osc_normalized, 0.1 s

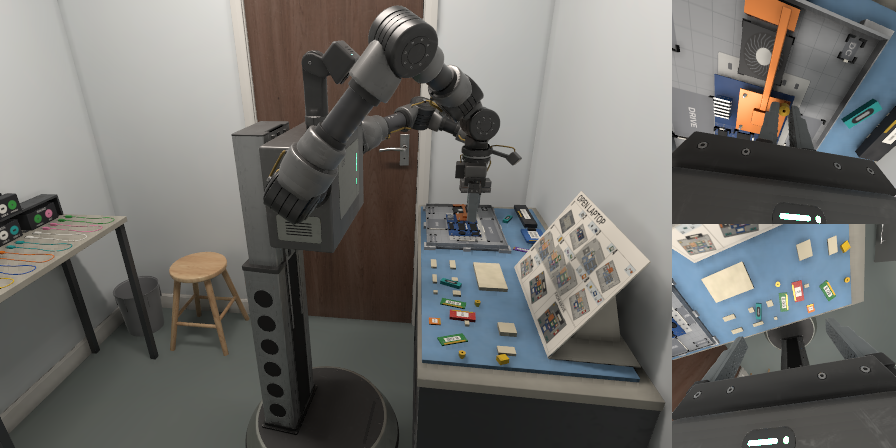R 455 -41 1108, 0 0 -100, 0 -100 0, 110. L 485 573 865, 0 0 -100, 99 16 0, 15. Base. Camera 414 -1078 1509, -26 88 -40, 96 27 -4

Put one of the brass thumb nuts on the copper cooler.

[0.000, 0.000, 0.000, 0.000, 0.000, 0.000, -1.00, 0.000, 0.000, 0.000, 0.000, 0.000, -0.099, 0.83, 0.000, 0.000, 0.000]
